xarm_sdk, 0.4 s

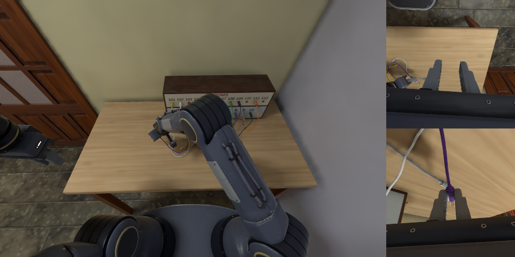R 528 186 100, 36 35 -86, -69 72 0, 13. L 238 389 382, 10 -1 -99, 4 100 0, 29. Base. Head 0 52. Camera 47 3 773, 61 0 -79, 0 -100 0
right.set_servo_cartesian([527.6, 186.4, 99.8, -179.9, 30.3, -136.0])
right.set_gripper_position(98)
left.set_servo_cartesian([237.6, 388.5, 381.8, -179.7, 5.9, 177.5])
left.set_gripper_position(222)
base.move(0.0, 0.0, 0.0)
head.move(0.1, 52.1)

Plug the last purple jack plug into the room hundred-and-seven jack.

right.set_servo_cartesian([550.4, 103.4, 182.1, -179.5, 30.1, -143.9])
right.set_gripper_position(0)
left.set_servo_cartesian([237.6, 388.2, 382.1, -179.8, 5.9, 177.5])
